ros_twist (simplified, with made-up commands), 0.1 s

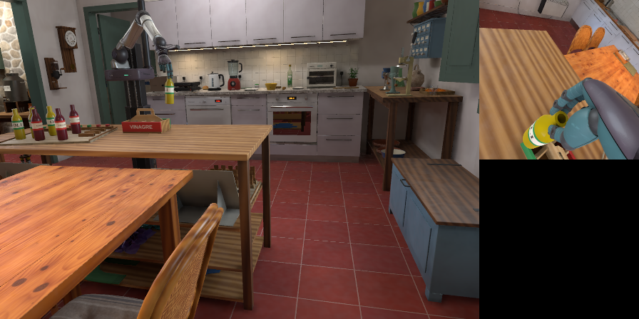R 431 551 1147, -2 7 -100, 86 51 1, 15, tips 14 29 124, 24 57 125, 5 60 124, -10 43 56, -22 42 51. Base. Camera 2357 1430 1190, -94 -22 -27, -22 97 -4

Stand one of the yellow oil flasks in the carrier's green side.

twist: {linear: {x: 0.000, y: 0.000, z: 0.000}, angular: {x: 0.00, y: 0.00, z: 0.00}}
gripper: {position: 0.000}
thumb: {thumb_x: 0.000, thumb_y: 0.000, thumb_z: 0.000}
index: {index_x: 0.000, index_y: 0.000, index_z: 0.000}
middle: {middle_x: 0.000, middle_y: 0.000, middle_z: 0.000}
ring: {ring_x: 0.000, ring_y: 0.000, ring_z: 0.000}
little: {little_x: 0.000, little_y: 0.000, little_z: 0.000}
cmd_vel: {linear: {x: 0.097, y: -0.191}, angular: {z: 0.00}}
